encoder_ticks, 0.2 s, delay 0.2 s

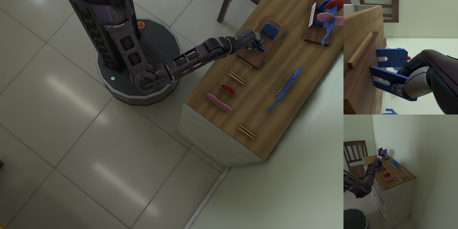R joints 31 29 -52 102 20 -22 -27, 553 19 867, 81 15 -56, 10 92 39, 1, tips 13 31 104, 18 45 105, 4 44 105, -11 43 102, -23 42 92. Torso joints 645. Base. Camera 450 -574 1948, -7 19 -98, 91 41 1
2398,2378,1457,3208,2280,1797,1742,1,13,31,104,18,45,105,4,44,105,-11,43,102,-23,42,92,645,0,0,2048

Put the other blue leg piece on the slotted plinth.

2373,2365,1479,3206,2253,1800,1746,0,13,33,104,17,43,105,4,44,105,-11,43,102,-23,42,92,645,0,0,2048
